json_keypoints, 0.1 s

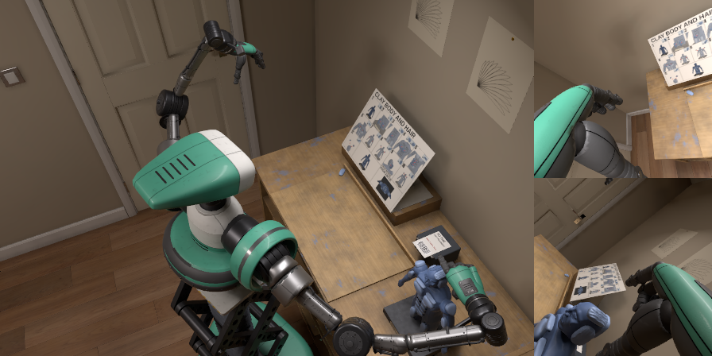R 362 -568 413, 46 43 -77, 26 77 59, 68, tips 17 -10 124, 15 103 125, 6 44 74, -10 40 66, -22 39 60. L 431 305 629, 0 0 -100, -100 0 0, 96, tips 15 12 123, 21 -106 124, 4 -106 125, -13 -107 122, -28 -104 102. Base. Camera -402 -818 1633, 41 54 -74, 73 -67 -9
{"right": {"points": [306.5, -619.5, 505.8, 350.5, -601.4, 387.2, 373.6, -533.9, 438.7], "thumb": [16.7, -9.8, 123.8], "index": [14.8, 102.7, 124.6], "middle": [6.5, 43.7, 74.0], "ring": [-9.6, 40.4, 66.1], "little": [-21.5, 39.0, 59.8]}, "left": {"points": [431.7, 305.4, 748.9, 373.4, 305.3, 629.1, 489.4, 305.4, 628.7], "thumb": [15.0, 12.0, 123.1], "index": [21.1, -105.7, 124.2], "middle": [4.0, -106.2, 125.3], "ring": [-12.5, -106.9, 121.5], "little": [-28.1, -104.4, 102.2]}, "base": [0.0, 0.0, 0.000]}

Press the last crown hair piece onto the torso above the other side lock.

{"right": {"points": [306.5, -619.5, 506.2, 350.2, -602.6, 386.7, 374.0, -532.7, 440.0], "thumb": [15.5, -12.2, 123.0], "index": [14.8, 105.7, 124.2], "middle": [6.5, 43.7, 74.1], "ring": [-9.6, 40.5, 66.0], "little": [-21.3, 39.3, 59.1]}, "left": {"points": [431.7, 305.6, 748.9, 373.3, 305.5, 629.0, 489.3, 305.5, 628.7]}, "base": [0.1, 0.0, 0.000]}
